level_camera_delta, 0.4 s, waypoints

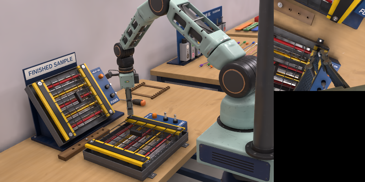R -81 614 1374, 0 100 0, -3 0 100, 8. Base. Camera 714, -3 36 93, 100 8 0

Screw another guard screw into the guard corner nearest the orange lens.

R500511500500500500492
